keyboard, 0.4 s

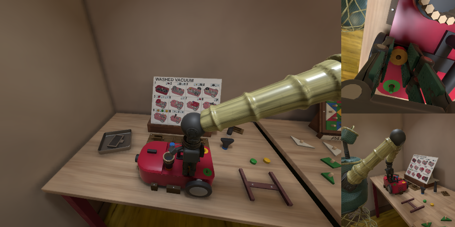R 77 474 322, 0 100 0, 12 0 99, 24. Base. Camera 625, 0 52 85, 100 0 0

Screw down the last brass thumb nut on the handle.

> i1 e47 x9
